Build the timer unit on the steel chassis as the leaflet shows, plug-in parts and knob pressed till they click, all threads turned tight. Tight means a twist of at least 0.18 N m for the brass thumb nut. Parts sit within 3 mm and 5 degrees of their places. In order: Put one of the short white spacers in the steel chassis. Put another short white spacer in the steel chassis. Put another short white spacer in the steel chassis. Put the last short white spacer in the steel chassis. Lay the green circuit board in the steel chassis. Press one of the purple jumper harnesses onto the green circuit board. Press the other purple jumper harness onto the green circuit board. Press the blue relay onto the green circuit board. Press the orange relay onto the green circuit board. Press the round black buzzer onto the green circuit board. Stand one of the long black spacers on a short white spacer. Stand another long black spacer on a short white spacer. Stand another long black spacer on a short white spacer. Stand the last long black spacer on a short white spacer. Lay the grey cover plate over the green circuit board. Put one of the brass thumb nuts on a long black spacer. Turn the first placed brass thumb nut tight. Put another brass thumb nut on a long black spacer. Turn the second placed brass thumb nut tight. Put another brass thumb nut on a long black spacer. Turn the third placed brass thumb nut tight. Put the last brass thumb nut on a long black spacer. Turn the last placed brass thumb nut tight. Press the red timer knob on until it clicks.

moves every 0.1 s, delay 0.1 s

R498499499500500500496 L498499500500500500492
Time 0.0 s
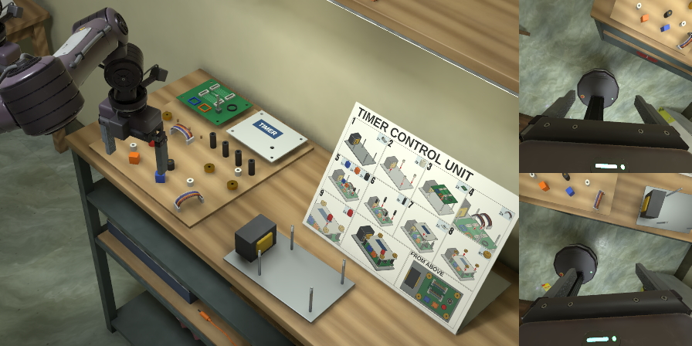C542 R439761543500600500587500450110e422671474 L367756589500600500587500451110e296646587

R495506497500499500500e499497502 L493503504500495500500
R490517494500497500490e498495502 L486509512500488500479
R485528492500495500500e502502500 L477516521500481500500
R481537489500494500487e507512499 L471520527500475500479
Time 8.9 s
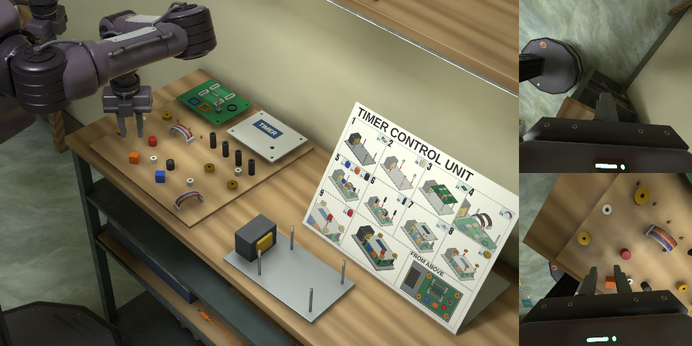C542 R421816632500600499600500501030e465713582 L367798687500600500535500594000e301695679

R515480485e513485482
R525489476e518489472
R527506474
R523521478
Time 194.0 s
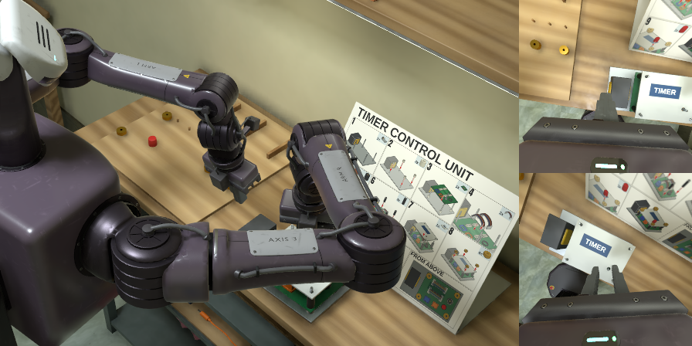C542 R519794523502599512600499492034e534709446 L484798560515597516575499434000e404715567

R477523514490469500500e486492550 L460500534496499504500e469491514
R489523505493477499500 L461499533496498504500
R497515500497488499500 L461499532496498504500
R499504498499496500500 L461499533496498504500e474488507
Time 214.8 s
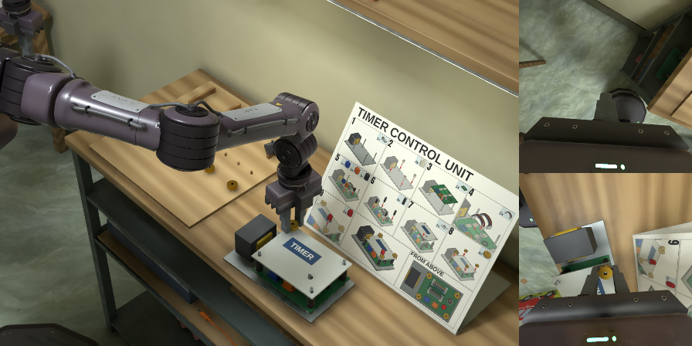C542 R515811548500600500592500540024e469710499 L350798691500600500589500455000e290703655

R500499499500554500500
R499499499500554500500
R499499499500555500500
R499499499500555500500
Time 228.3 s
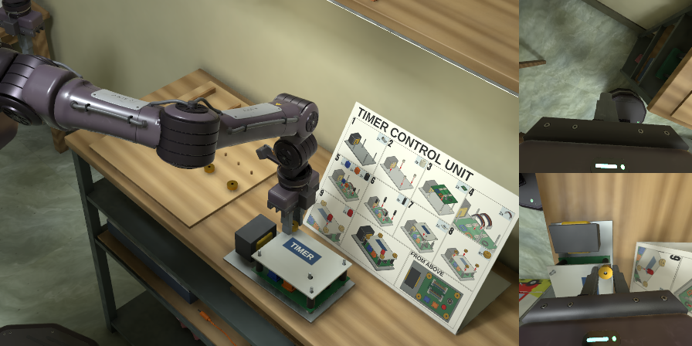C542 R515811548500600500580500560024e469709499 L350798691500600500589500455000e290703655

R500499499500552500500
R499499499500552500500
R499499499500552500500
R499499499500553500500
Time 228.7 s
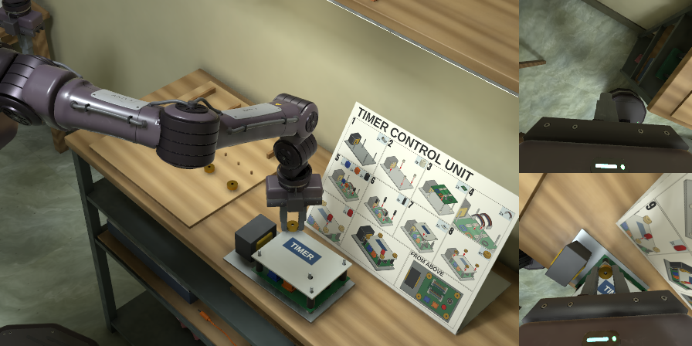C542 R515811548500600500599500485024e469709499 L350798691500600500589500455000e290703655

R499499499500553500500
R499499499500552500500
R499499499500548500500
R499499499500530500500
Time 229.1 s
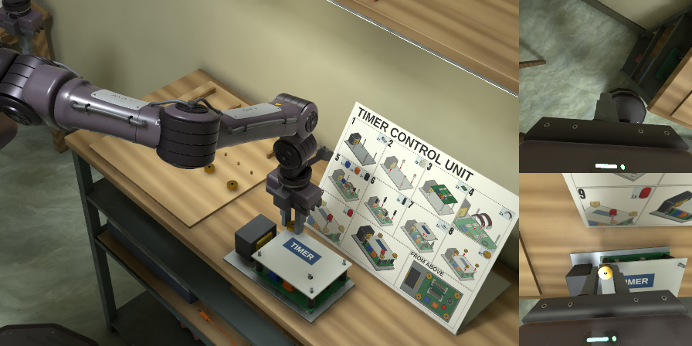C542 R515811548500600500566500425024e469709499 L350798691500600500589500455000e290703655

hold
hold
R499499499501500500500
hold
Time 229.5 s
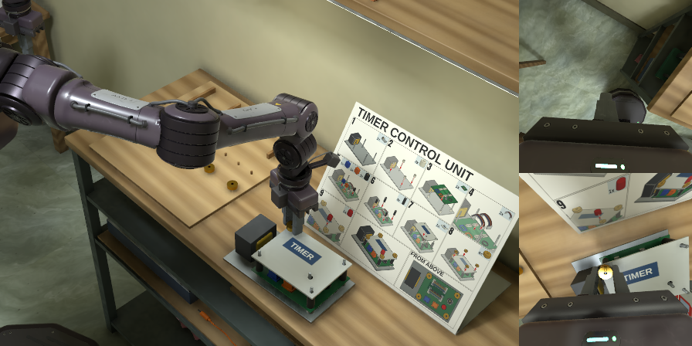C542 R515811548500600500552500415024e469709499 L350798691500600500589500455000e290703655

hold
R499499499500500500510
R499499499500500500507
hold
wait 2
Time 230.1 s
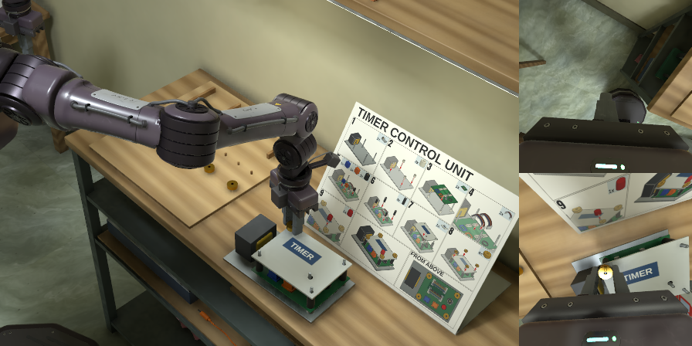C542 R516811548501600500552500415034e469709499 L350798691500600500589500455000e290703655

hold
R498499500500497500500
R498499500500479500500
R498499500500459500500
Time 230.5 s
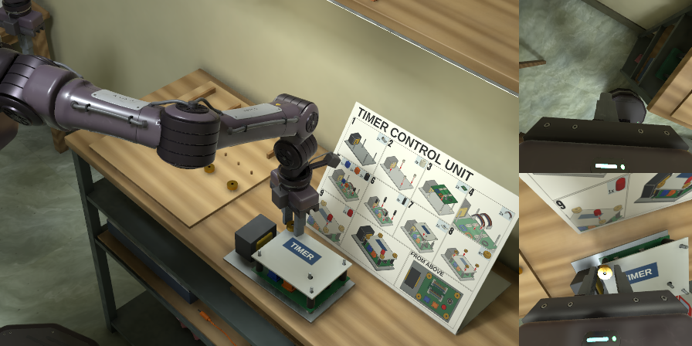C542 R516811548500600500558500418031e469709499 L350798691500600500589500455000e290703655

R498499499500451500500
R499499499500450500500
R499499499500450499500
R498499499500450499500
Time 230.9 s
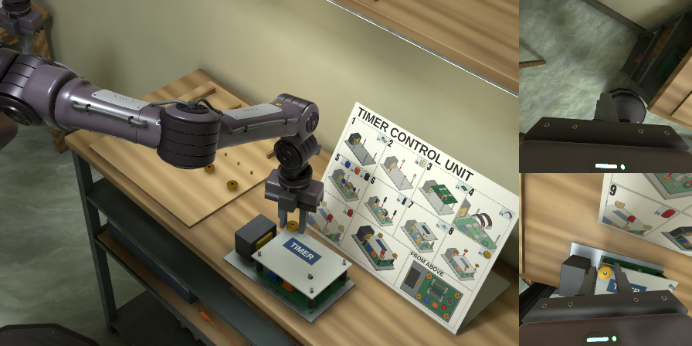C542 R516811548500600500595500469031e469710499 L350798691500600500589500455000e290703655

R498498499500450500500
R498499499500450500500
R499499499500450499500
R499499500500450499500
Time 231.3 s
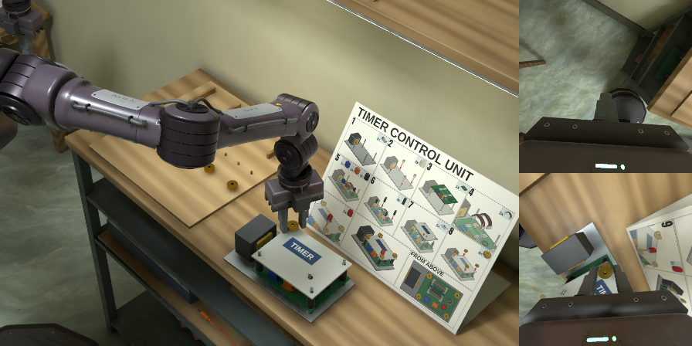C542 R515811548500600500585500553031e469709499 L350798691500600500589500455000e290703655

R498499500500450500500
R498499499500450500500
R499498499500450499500
R499498499500453499468
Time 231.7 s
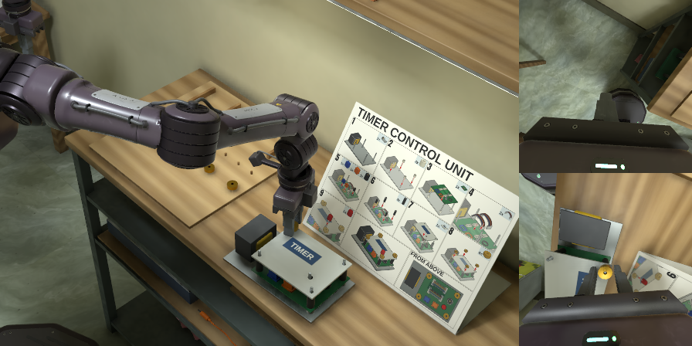C542 R516811548500600500524500597031e469709499 L350798691500600500589500455000e290703655

R498499499500469500500
R498499499500486500500
R499499499500495500500
R499499499500503500500
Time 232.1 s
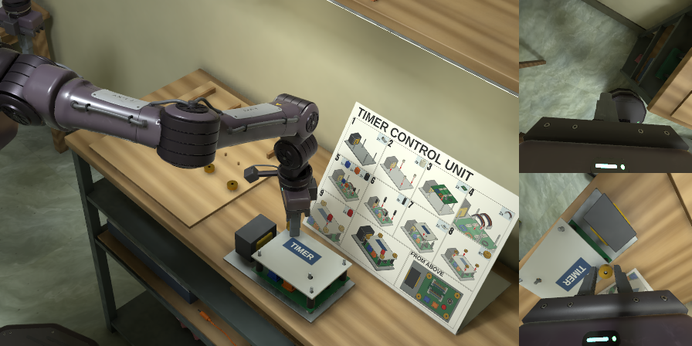C542 R515811548500600500486500599031e469709499 L350798691500600500589500455000e290703655

R499499499500523500500
R499499499500544500500
R499499499500553500500
R499499499500554500500
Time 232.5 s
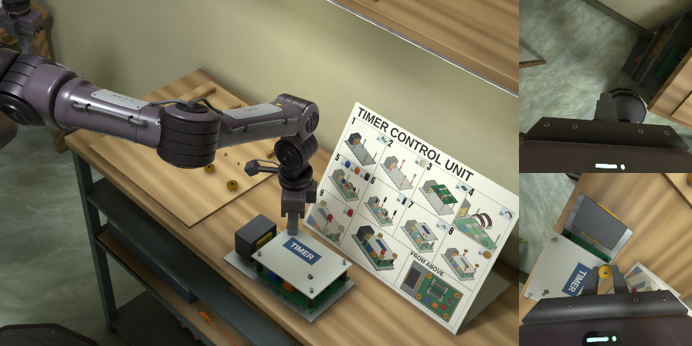C542 R516811548500600501519499598023e469709499 L350798691500600500589500455000e290703655

R499499500500555500500
R499499500500555500500
R499499500500554500500
R499499500500554500500
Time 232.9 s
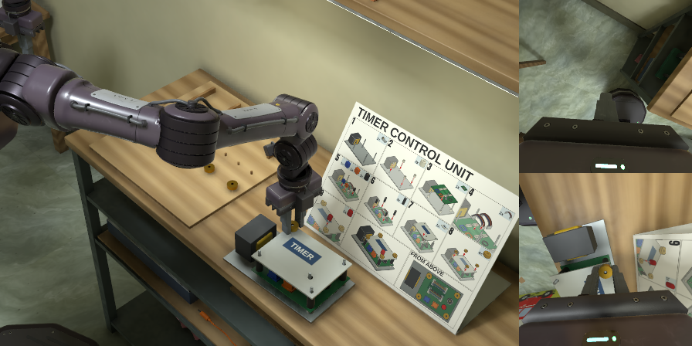C542 R515811548500600501591500542023e469709499 L350798691500600500589500455000e290703655

R499499500500555500500
R499499500501555500500
R499499500501554500500
R499499500500554500500
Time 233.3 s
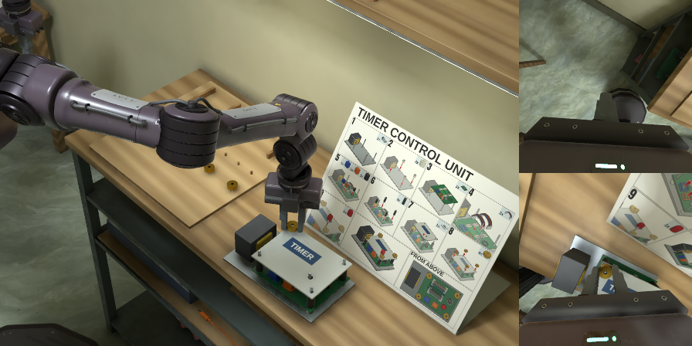C542 R515811548500600500592500461023e469709499 L350798691500600500589500455000e290703655

R499499500500555500500
R500499500501555500500
R500499500501554500500
R500499500501551500500
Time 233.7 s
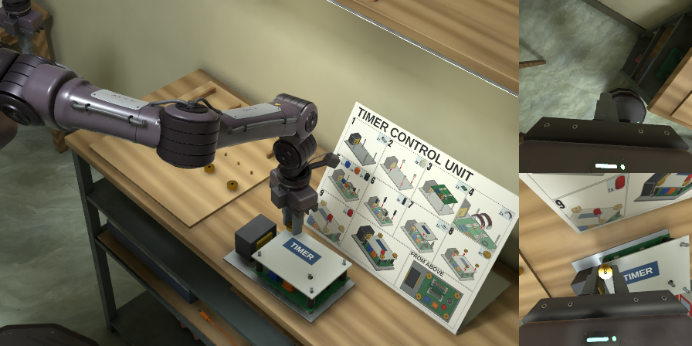C542 R515811548500600500533500406023e469709499 L350798691500600500589500455000e290703655

R500499500501533500500
hold
hold
hold
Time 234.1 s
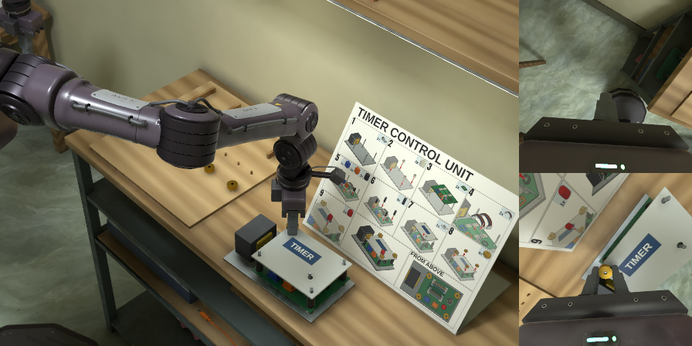C542 R515811548500600500497500400023e469709499 L350798691500600500589500455000e290703655

R500499499501502500510
R500499499500502500509
R500499499500502499500
hold
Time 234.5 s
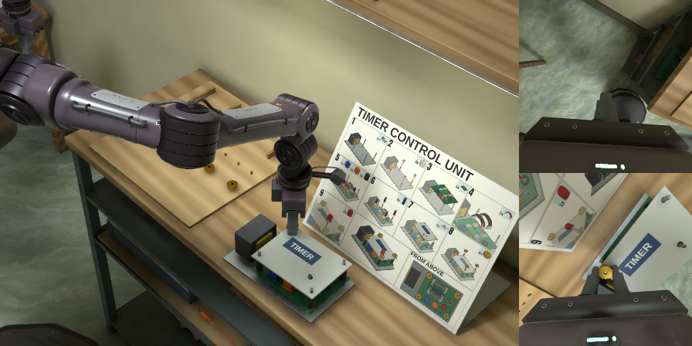C542 R515811548500600500495500400028e469709499 L350798691500600500589500455000e290703655

hold
hold
R497492500500499500500
R496480502500498500500
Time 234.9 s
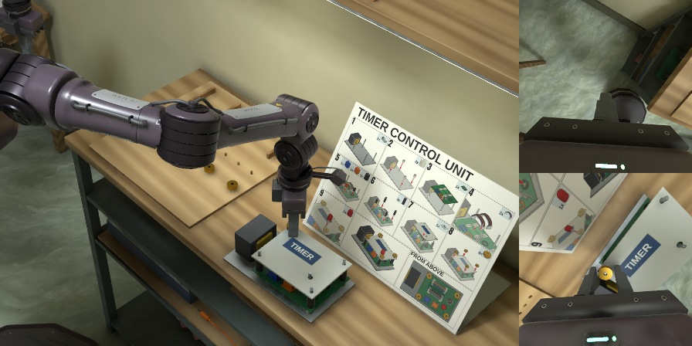C542 R516811548500600500495500400032e469709499 L350798691500600500589500455000e290703655

R491477511500493500500
R481484524500485500500
R473492536500479500500
R471496540500477500500
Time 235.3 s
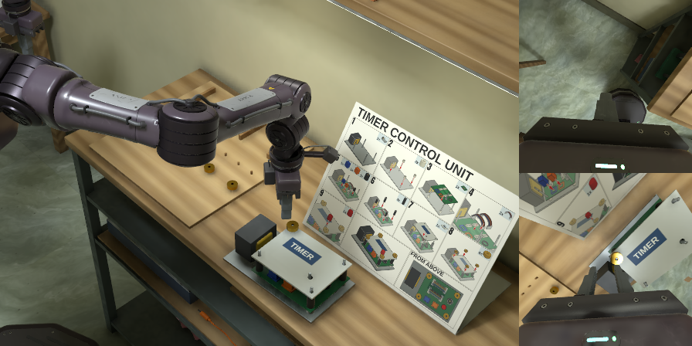C542 R509803558500600500516500401032e469710500 L350798691500600500589500455000e290703655

R472499539500478500500
R475499534500480500500
R476499531500481500503e504520520
R476499532500482500500e506509525
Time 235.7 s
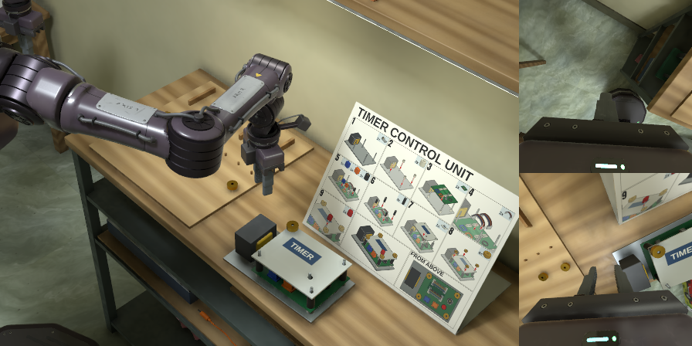C542 R499803572500600500543500410032e471719505 L350799691500600500589500455000e290703655

R476499534500482500500e507503529
R474498536500480500500e506502530
R472498539501478500500e505503533
R471499541501477500500e504502538
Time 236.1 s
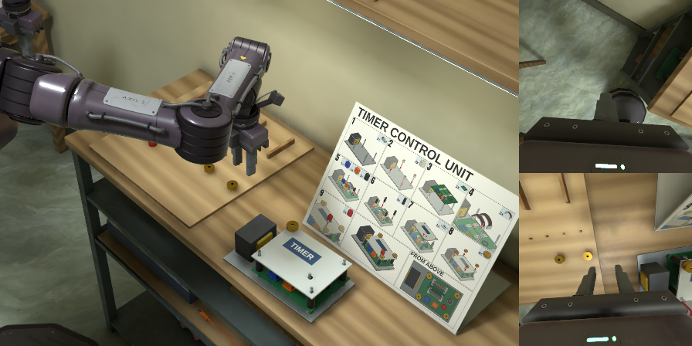C542 R487803591500600500571501430035e474721520 L350798691500600500589500455000e290703655

R471499541500477500500e503499543
R470499541500477500500e500500544
R470499541500477500500e497497544
R470499540500477500500e495491547
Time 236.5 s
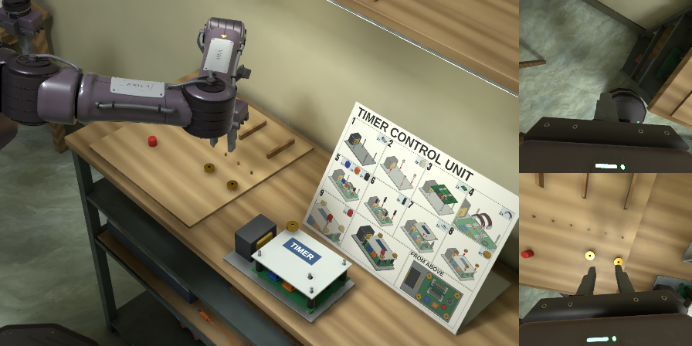C542 R476803607499600500590501456035e474721533 L350798691500600500589500455000e290703655

R471499541501477499500e493484547
R471499540501478499503e489483549
R471498540500477500500e484481549
R470499540500477500500e479480550
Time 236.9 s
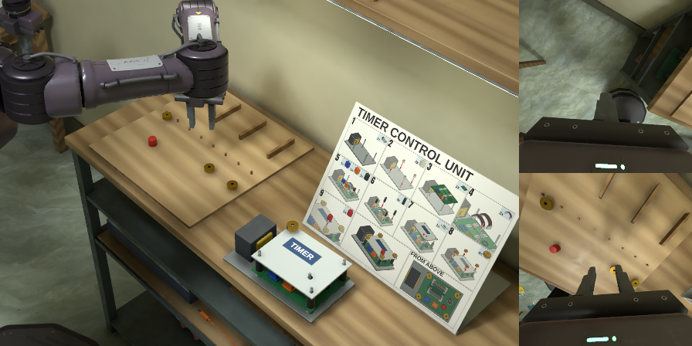C542 R461803628500600500600500495035e470712558 L350798692500600500589500455000e290703655

R471498540500477500500e476485548
R472498540501477500500e472493544
R471499540501477500500e468500542
R471501540500477500500e463503544
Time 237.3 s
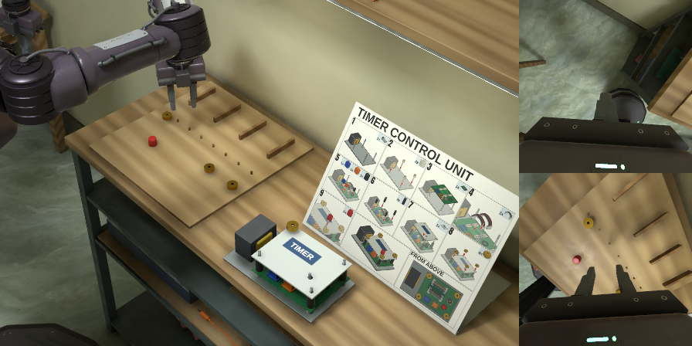C542 R449803647500600500595500530038e458708578 L349798692500600500589500455000e290702655

R472504539500477500500e457504542
R477513532501478500500
R485529519501478500500
R493537507500481500500
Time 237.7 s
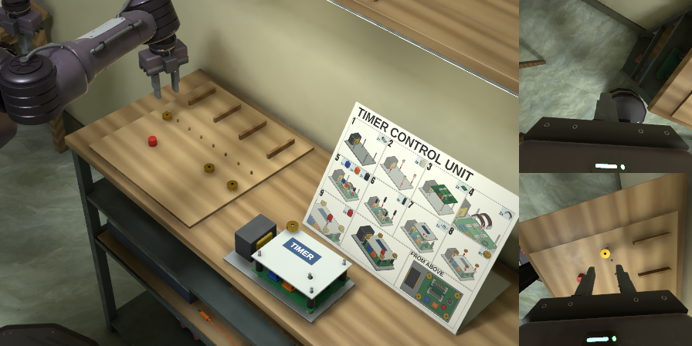C542 R439810661500600500579500561038e443712592 L349799692500600500589500455000e290703655

R499532500501485500500
R501520498501490500500
R501508497
hold
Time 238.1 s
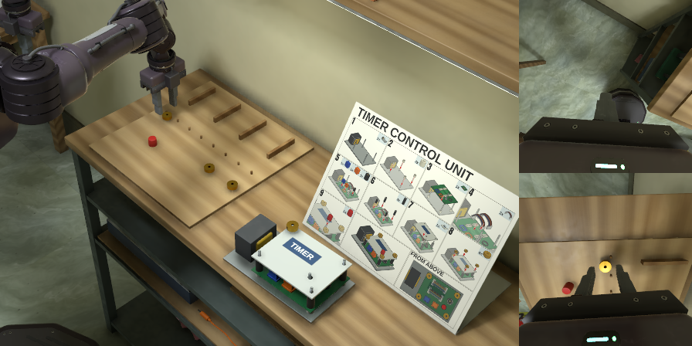C542 R439820662500600500568500573038e439718594 L349799692500600500589500455000e289703655

hold
hold
R501506498
R501512498
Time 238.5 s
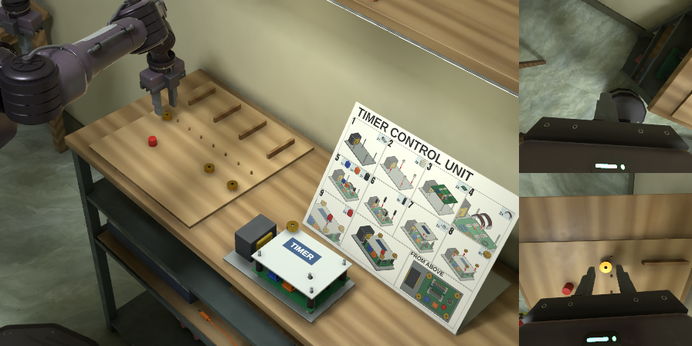C542 R439820662500600500569500573038e439718594 L349799692500600500589500455000e289703655

R500513497
R500510497501499499462
R500505497
R500502497500500500500
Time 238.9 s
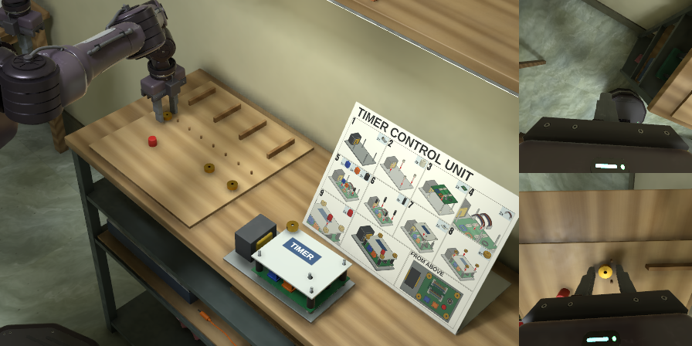C542 R439826662501600500568499573038e437721594 L349799692500600500589500455000e290703655

hold
R500499498
hold
hold
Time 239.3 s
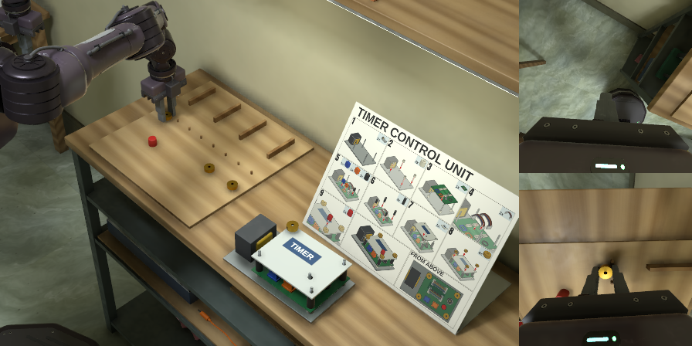C542 R439826662500600500568500573023e437722595 L349799692500600500589500455000e290703655

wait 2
R500486497
R501471496500499500500
R506460490500495500500
R510456484500490500500
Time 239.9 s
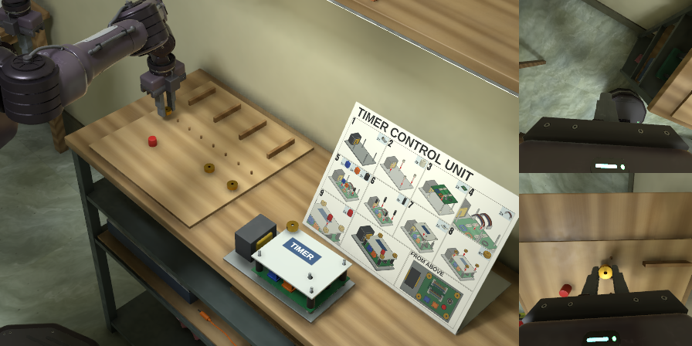C542 R440818661501600500567499574023e443714592 L349799692500600500589500455000e289703655

R517459475500484500500e526466480
R523467467499480501500
R528479461499479501500
R530490458500480500500
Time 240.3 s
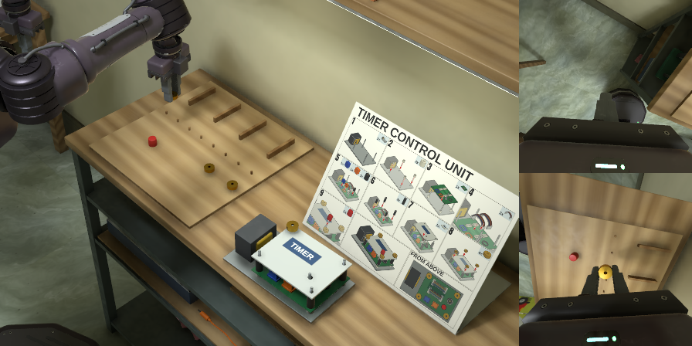C542 R448801650500600501545499589023e457701579 L349798692500600500589500455000e290703655

R531496457500480500500
R531498457500479500500
R531500457500479500500e520501464
R531500457499479500500e518503462
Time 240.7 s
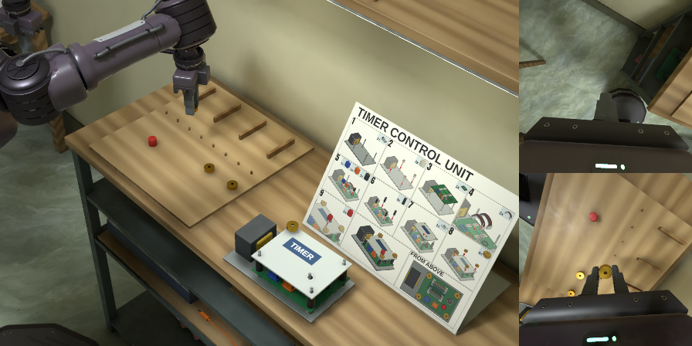C542 R462800631500600501515499599023e468698561 L349799692500600500589500455000e290703655

R531499457499479500500e515505463
R531499457500479499500
R531499457500480500500e510505461
R531499457500480500500e507507463
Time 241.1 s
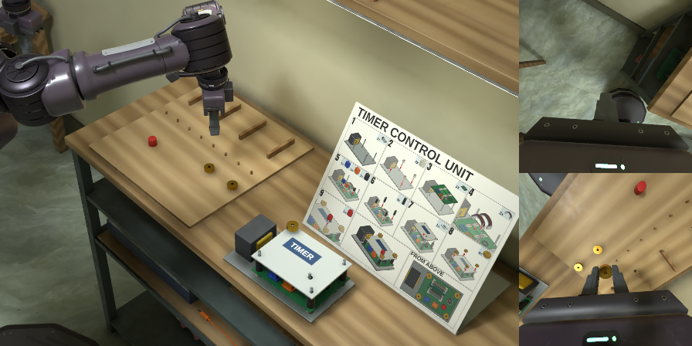C542 R474800614500600501487499599023e473699546 L350798691500600500589500455000e290703655

R530499457500479500500e504507465
R530499457500479499500
R530499458500479499500
R530499458500479500500
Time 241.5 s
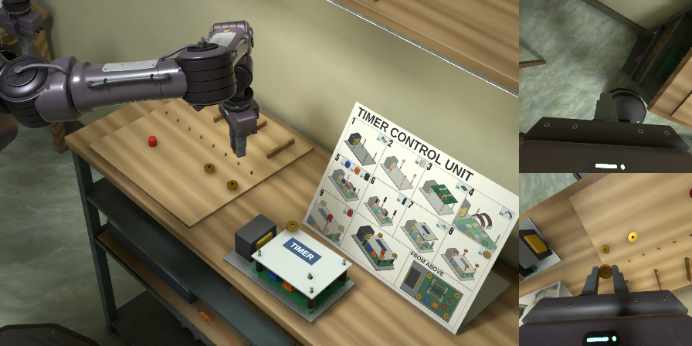C542 R488800595500600501457499590023e475702527 L350799691500600500589500455000e290703655

R531499457499479500500
R531499458500479499500
R530499457500478499500
R529499457500478499500
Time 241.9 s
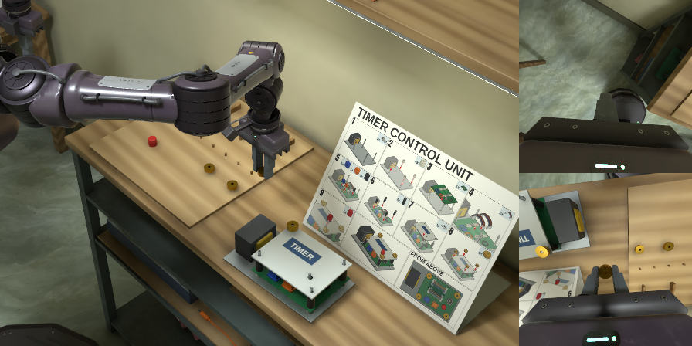C542 R502800576500600501430499572023e473706512 L350798691500600500589500455000e290703655

R530499458499479499500
R530499458499479500500
R530498458500479500500
R530498458500479499500
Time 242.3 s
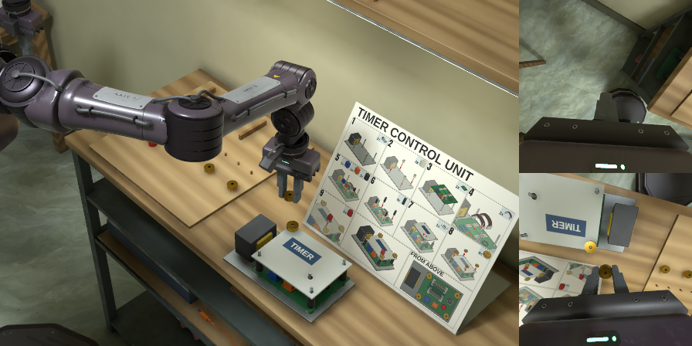C542 R516800557499600500411499545023e470710503 L350798691500600500589500455000e290703655

R530499458500479499500
R530499457499479499500
R529498459499479499500
R527498462500480500500
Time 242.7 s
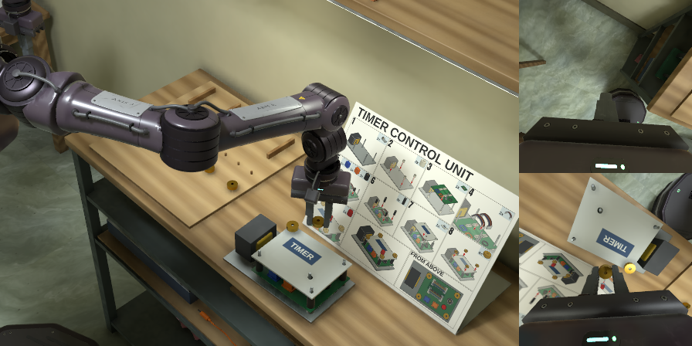C542 R530801538500600500401500515023e469711500 L350798691500600500589500455000e290703655

R522500468500483500500
R516501476499488499500
R508500487500494499500
hold
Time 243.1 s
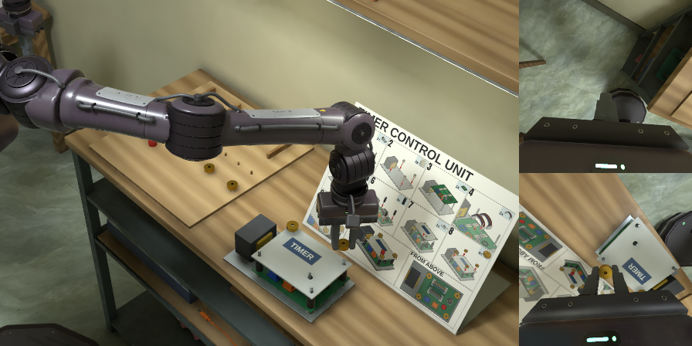C542 R540801524500600500400500490023e471710506 L350798691500600500589500455000e290703655

hold
hold
hold
hold
R498498500
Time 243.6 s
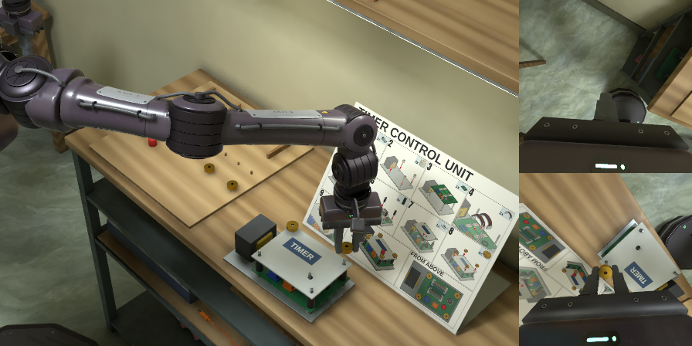C542 R541801523500600501401500489023e472710506 L350798691500600500589500455000e290703655

R496498501
hold
hold
R498499500500498500500
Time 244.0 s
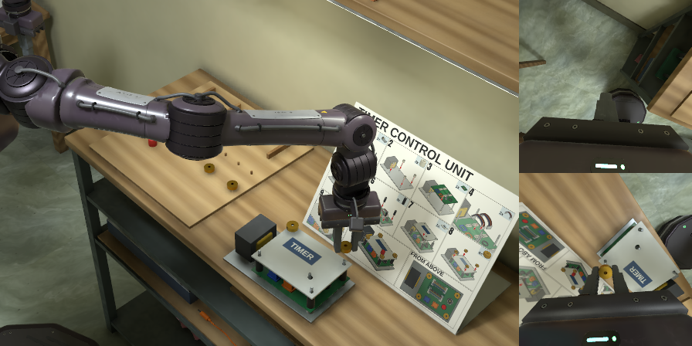C542 R540801523500600501401500489023e471710505 L350798691500600500589500455000e290703655

R498504500499493500500
R498510500499489500500
R497513500500492500500
R498514500
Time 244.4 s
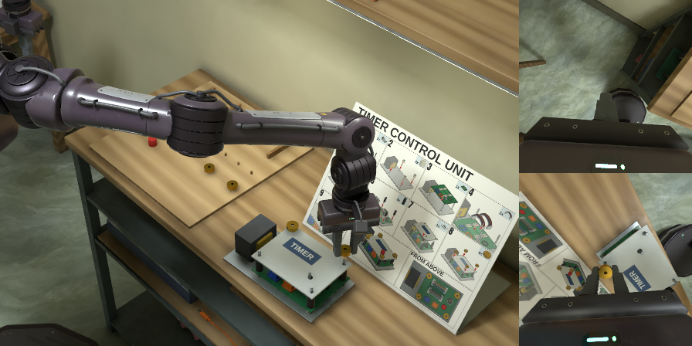C542 R540805524499600500403499477023e472710507 L350798691500600500589500455000e290703655

R498512499
R498509499
R498508499
hold
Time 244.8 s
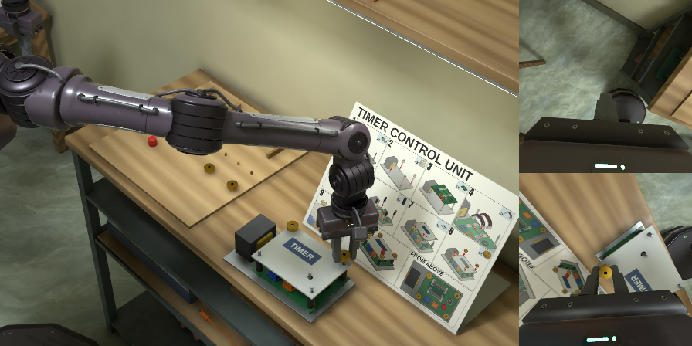C542 R540808524501600500403501477023e472711508 L349798691500600500589500455000e290703655

hold
hold
R498500499
R498491499
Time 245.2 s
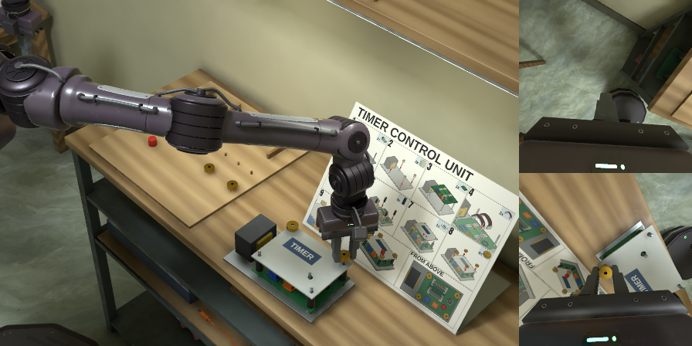C542 R540808524500600500403500477023e472711509 L349799691500600500589500455000e290704655

R498481499
R497476499
R496483499
R497493500
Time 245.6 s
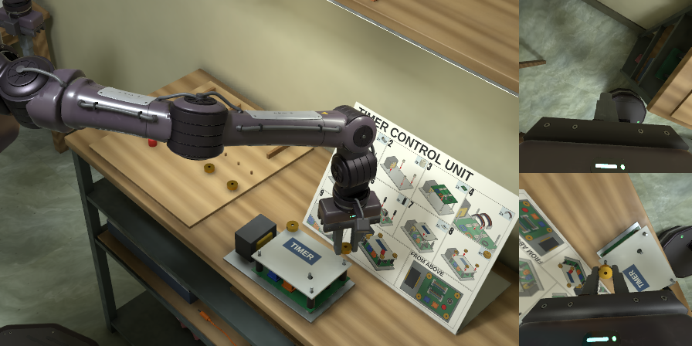C542 R540801524500600500403500477023e471710505 L349798691500600500589500455000e290703655

hold
hold
hold
R498498499
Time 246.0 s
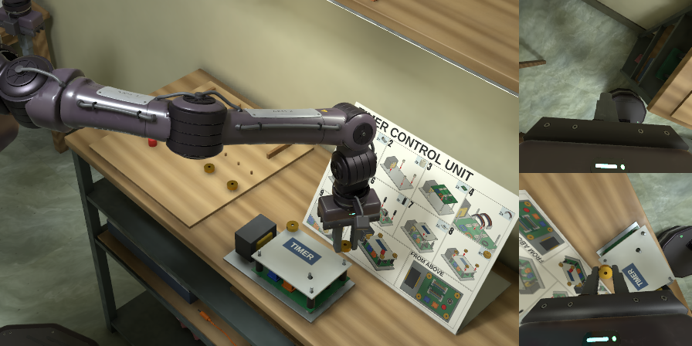C542 R540801524500600500403499477023e471710506 L350798691500600500589500455000e290703655

hold
hold
R498506500
R499513499500501499500
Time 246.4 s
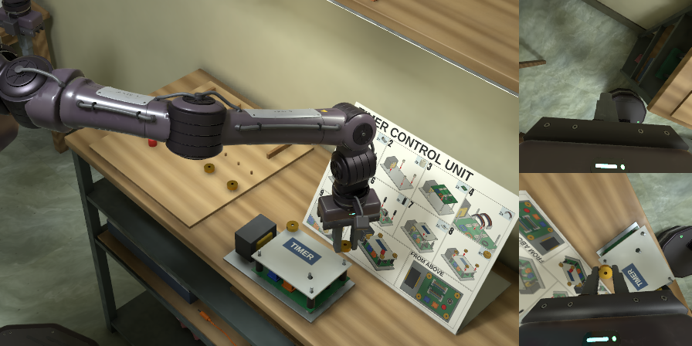C542 R540801524500600500403500477023e471710506 L350798691500600500589500455000e290703655

R499514499
R498513500
R498511499
R498509499
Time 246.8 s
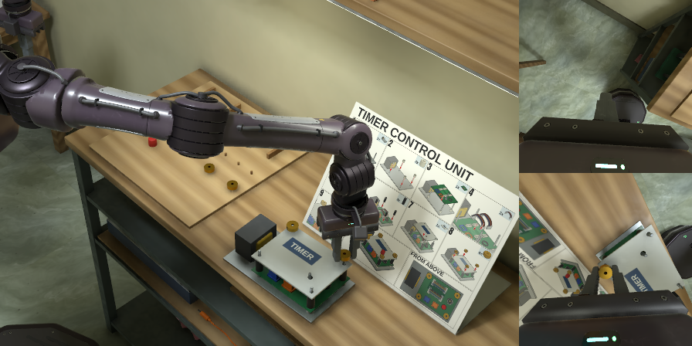C542 R540808524500600500402500478023e472711507 L350798691500600500589500455000e290703655

R498508498
hold
hold
hold
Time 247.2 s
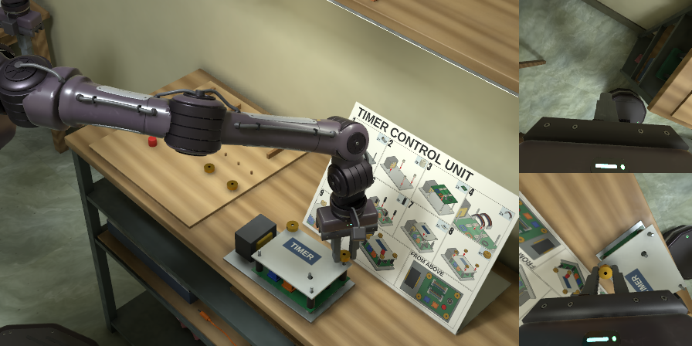C542 R540808524501600500402501478023e472711508 L349799691500600500589500455000e290703655

R498499498
R498491498
R499481499
R497476499
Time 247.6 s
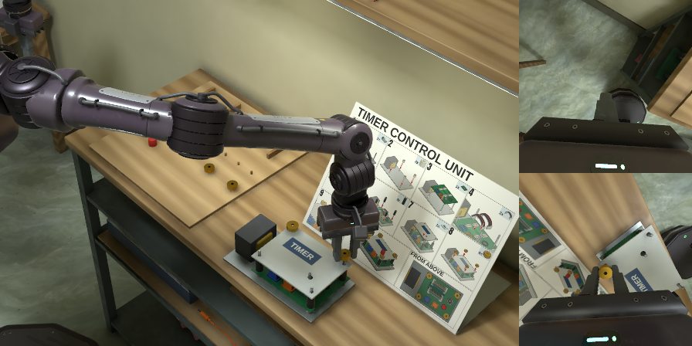C542 R541805524500600500402500478023e472711506 L350798691500600500589500455000e290704655

R496483500
R497493500
R499498500
hold
